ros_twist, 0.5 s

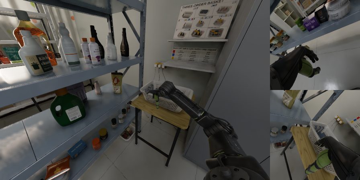R 516 -451 883, 10 -9 -99, 89 -43 13, 96, tips 15 -10 124, 21 99 126, 4 103 125, -13 104 121, -28 103 103. L 245 298 465, 4 -2 -100, -67 -74 -1, 22, tips 15 -27 124, 24 -64 126, 6 -64 126, -10 -40 67, -21 -39 60. Base. Head -29 29. Camera 99 -45 1287, 77 -42 -48, -48 -88 0

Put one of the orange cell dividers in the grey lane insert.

right_twist: {linear: {x: 0.001, y: 0.000, z: 0.000}, angular: {x: 0.00, y: 0.00, z: 0.00}}
right_gripper: {position: 0.096}
right_thumb: {thumb_x: 0.000, thumb_y: 0.000, thumb_z: 0.000}
right_index: {index_x: 0.000, index_y: 0.000, index_z: 0.000}
right_middle: {middle_x: 0.000, middle_y: 0.000, middle_z: 0.000}
right_ring: {ring_x: 0.000, ring_y: 0.000, ring_z: 0.000}
right_little: {little_x: 0.000, little_y: 0.000, little_z: 0.000}
left_twist: {linear: {x: 0.147, y: 0.037, z: 0.177}, angular: {x: 0.53, y: -0.02, z: -0.34}}
left_gripper: {position: 0.003}
left_thumb: {thumb_x: 0.001, thumb_y: -0.014, thumb_z: -0.004}
left_index: {index_x: -0.001, index_y: 0.012, index_z: -0.003}
left_middle: {middle_x: 0.000, middle_y: 0.011, middle_z: -0.003}
left_ring: {ring_x: 0.000, ring_y: -0.001, ring_z: -0.002}
left_little: {little_x: -0.001, little_y: 0.000, little_z: -0.003}
cmd_vel: {linear: {x: 0.000, y: 0.000}, angular: {z: 0.000}}
head: {pan: 0.00, tilt: 0.00}
